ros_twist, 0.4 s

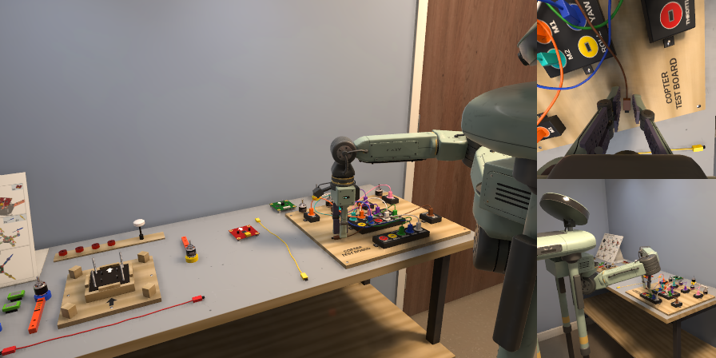R 673 68 41, 0 0 -100, -95 32 0, 19. Base. Camera -169 634 539, 88 -35 -31, -39 -92 -5

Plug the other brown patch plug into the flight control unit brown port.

twist: {linear: {x: 0.002, y: 0.001, z: -0.020}, angular: {x: 0.00, y: 0.00, z: 0.00}}
gripper: {position: 0.019}
cmd_vel: {linear: {x: 0.000, y: 0.000}, angular: {z: 0.000}}
